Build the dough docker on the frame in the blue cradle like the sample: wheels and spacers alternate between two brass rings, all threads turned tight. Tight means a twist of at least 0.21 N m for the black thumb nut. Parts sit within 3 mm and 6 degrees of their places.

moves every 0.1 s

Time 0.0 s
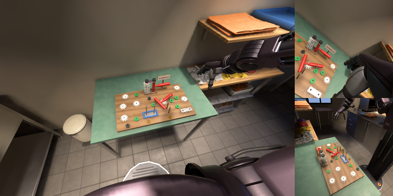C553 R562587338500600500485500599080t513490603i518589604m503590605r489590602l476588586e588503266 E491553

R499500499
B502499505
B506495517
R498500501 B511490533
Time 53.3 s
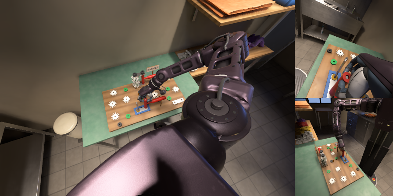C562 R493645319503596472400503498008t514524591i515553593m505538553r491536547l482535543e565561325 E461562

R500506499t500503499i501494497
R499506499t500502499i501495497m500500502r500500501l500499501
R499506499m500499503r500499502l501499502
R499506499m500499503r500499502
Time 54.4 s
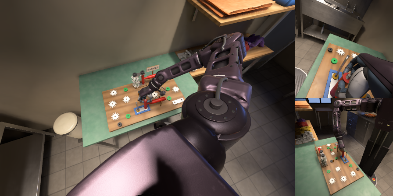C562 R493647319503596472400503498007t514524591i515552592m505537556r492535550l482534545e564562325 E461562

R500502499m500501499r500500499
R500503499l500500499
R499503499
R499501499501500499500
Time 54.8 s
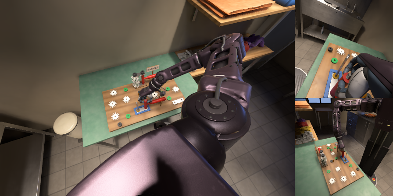C562 R493648319503596472400503498008t514524591i515551592m505538554r492535549l482534544e564562326 E461562

Ri500496498
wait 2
Rt500502499i500498499
Rt500499500i501500500
Rt500498500i500502500
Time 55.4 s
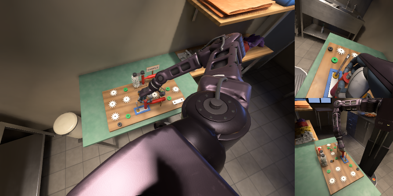C562 R493648319504596473400503498009t514523591i515552592m505538554r492535549l482534544e564562326 E461562

Rt500495501i500504500
Rt499490500i498512499m500500502r500500502l500500501
Rt498484501i497517500m500498504r500499504l500498502
Rt499490500i498513500m500499504r500500503l500499504
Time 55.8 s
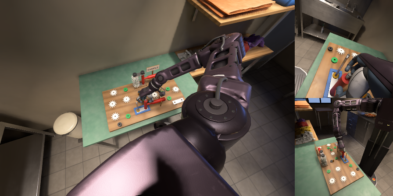C562 R493648319504596473400503498029t513510592i513566592m505536557r492534551l482533546e564562326 E461562

Rm500498506r500500503
Rm500499506l500500503
Rm500501505r500500502
Rm500502504
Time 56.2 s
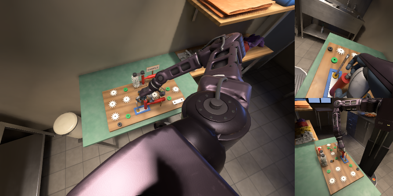C562 R493648319504596473400503498032t513508591i513570592m505536563r492535554l482533549e564562326 E461562

Rr500500501l501500501
R499499499
R499497499m499501502r500499501
R499494498
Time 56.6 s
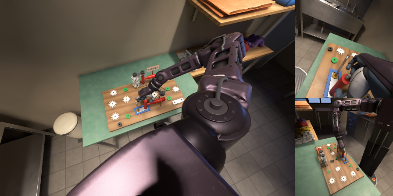C562 R493647319504596473400503498032t513508591i513570592m505537565r492534555l482533550e564562326 E461562

R500490498m500500499
R500487499m500499497
R499484499
R494483498501498501500
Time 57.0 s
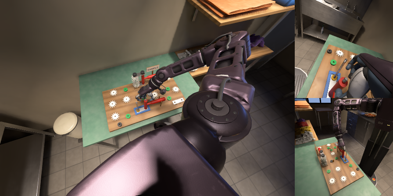C562 R493642319504596473400503498032t513508591i513570592m505536563r492534555l482533550e566560325 E461562

R485482495502494501500
R471485491504487501500
R456490487506480501500
R447497485508476502500e445505525
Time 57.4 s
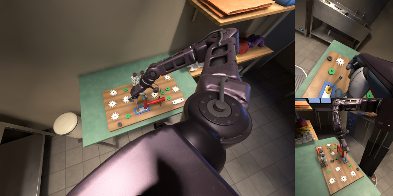C562 R480637315507598480402502479032t513508591i513570592m505536563r492534555l482533550e559560329 E461562

R444504484508474503500e439506523
R444511484508474504500
R444518483508474505500
R449526484507475505500
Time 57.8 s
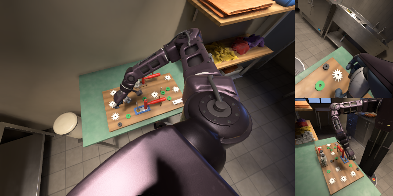C562 R459642310506600493416502446032t513508591i513570592m505536563r492534555l482533550e534564336 E461562

R451534485506476505500
R459542488505480505500
R468550490504485505500e459540483
R480550493503490504500e471538481
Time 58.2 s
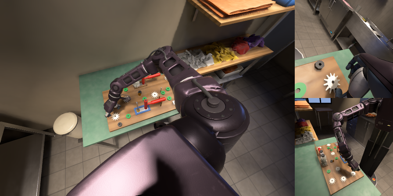C562 R445657306502600499431501428032t513508591i513570592m505536563r492534555l482533550e514578332 E461562

R490541497502495502500e483530483
R497527499e492519489
hold
R501504499
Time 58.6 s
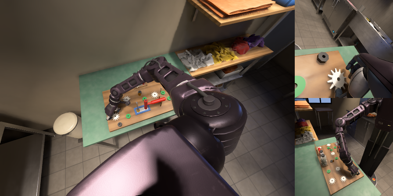C562 R442669306501600500434501425032t513508591i513570592m505536563r492534555l482533550e509587327 E461562

R500500499
hold
R500501499
R500505499500501500500
R499510498
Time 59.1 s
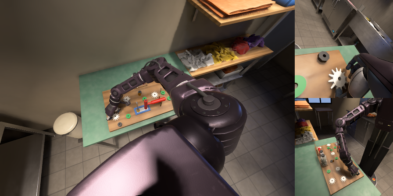C562 R442670306500600501434501425032t513508591i513570592m505536563r492534555l482533550e509587327 E461562

R499512498500501500500
R500512499
R500509499
R500505499
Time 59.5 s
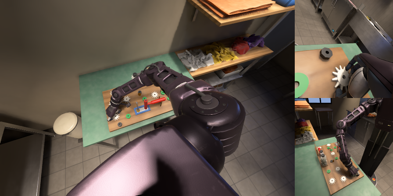C562 R442674305500600500433501426032t513508591i513570592m505536563r492534555l482533550e508591325 E461562

hold
hold
Rt500504499i501494500
Rt500508500i500496500
Rt500502500m501500498r500500499l500500499
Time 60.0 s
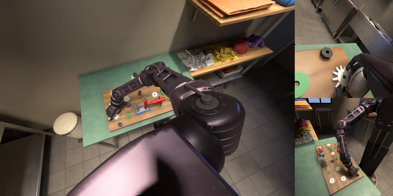C562 R442675306500600500433501426027t513512591i513567592m505536563r492534555l482533550e508591325 E461562

Rt500503499i500497499r500500498l500500498
Rm500500497r500500497
Rl500500498
R500498499i500497500m500500498r500501498
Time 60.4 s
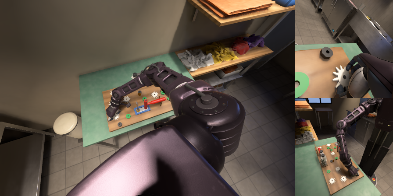C562 R442675306500600500433501426024t513514590i513566591m505536559r492534552l482533547e508591325 E461562

R501490499m500500498l500501499
R504480500t500502500l500501499
R512466503r500500499
R522455506500499500500e527465522
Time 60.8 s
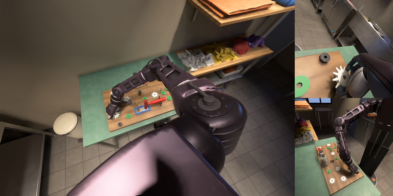C562 R446665307500600501433501426024t513514590i513565591m505536558r492534551l482534546e512586328 E461562

R533448509500498500500e538459522
R541447510499497500500e547460517
R547449512499496500500
R551453513499496499500
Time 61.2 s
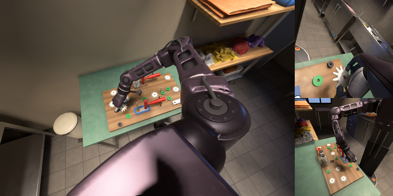C562 R462645311499600501436500423024t513514590i513565591m505536558r492534551l482534546e529571335 E461562

R552462513500496499500
R549473513500496499500
R538490510
R524504506
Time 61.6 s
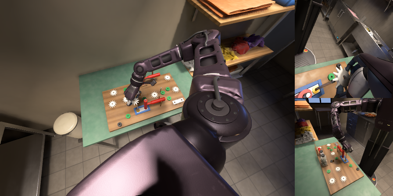C562 R478637316500600501439501421024t513514590i513565591m505536558r492534551l482534546e548563333 E461562

R511509502499499499500
hold
hold
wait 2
R500501499
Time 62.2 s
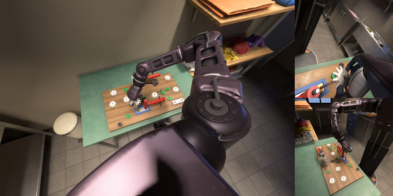C562 R480639316500600500440500420024t513514590i513565591m505536558r492534551l482534546e550564332 E461562

R499502498
R499504497
R499505498
R499505499
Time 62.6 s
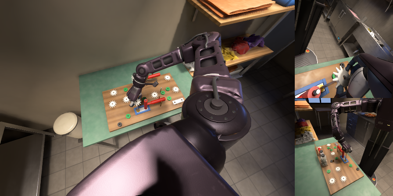C562 R480640316500600500440500420024t513514590i513565591m505536558r492534551l482534546e549565332 E461562

R499505499
R500505499
R500503499
hold
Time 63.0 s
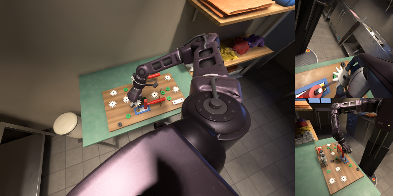C562 R480642316500600500440500420024t513514590i513565591m505536558r492534551l482534546e549566332 E461562

hold
R499505499496500494500e488500504
R498512500491500487500
R497520501488500484500r500500501
